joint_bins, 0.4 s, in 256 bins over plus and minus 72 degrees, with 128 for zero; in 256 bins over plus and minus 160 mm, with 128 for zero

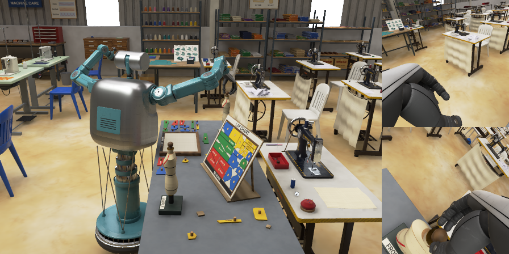R joints 146 64 -121 83 84 -92 61, 518 -497 316, -13 14 -98, 65 -74 -19, 29, tips 15 24 124, 23 68 125, 7 69 125. L joints 100 75 -48 101 97 -83 52, 498 347 410, 11 -56 -82, -98 -20 0, 19, tips 15 -23 124, 16 -71 125, 7 -43 74. Torso joints 254. Base. Camera -1616 -1302 854, 84 43 -33, 46 -89 1

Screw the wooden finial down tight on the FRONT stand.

120 134 139 116 153 142 35 76 128 128 128 128 128 128 128 128 128 128 128 128 128 128 128 128 51 128 128 128 128 128 128 128 128 128 129 128 128 128
